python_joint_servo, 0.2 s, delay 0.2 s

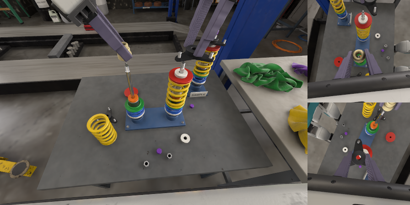R joints 109 34 -78 82 -63 106 -51, 460 -132 1113, -9 25 -96, 95 30 -1, 40. L joints 92 34 -59 96 -78 93 -9, 474 56 1100, 11 -47 -88, -97 -25 1, 36. Torso joints 322. Base. Head -3 52. Camera 146 -4 1284, 61 -4 -79, -6 -100 0
right.servo_j([1.896, 0.599, -1.357, 1.432, -1.104, 1.842, -0.885])
right.gripper.move(0.040)
left.servo_j([1.613, 0.586, -1.034, 1.676, -1.368, 1.629, -0.156])
left.gripper.move(0.036)
torso.move(0.322)
base.move(0.000, 0.000, 0.000)
head.move(-0.061, 0.909)

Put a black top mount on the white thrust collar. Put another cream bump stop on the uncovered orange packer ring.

right.servo_j([1.869, 0.533, -1.372, 1.355, -1.146, 1.821, -0.953])
right.gripper.move(0.031)
left.servo_j([1.606, 0.588, -1.037, 1.673, -1.379, 1.622, -0.165])
left.gripper.move(0.017)
base.move(0.000, 0.000, -0.001)
